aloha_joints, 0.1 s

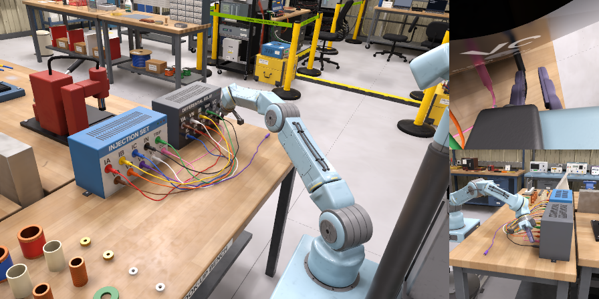R joints 36 59 10 44 -36 46 -33, 726 -467 952, 45 -46 -77, -11 -88 46, 22. Torso joints 446. Camera 37 811 1596, 40 -77 -50, -87 -49 6
[0.637, 1.036, 0.169, 0.762, -0.634, 0.805, -0.583, 0.30, 0.446]

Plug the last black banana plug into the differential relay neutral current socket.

[0.613, 0.960, 0.069, 0.856, -0.629, 0.851, -0.375, 0.30, 0.446]
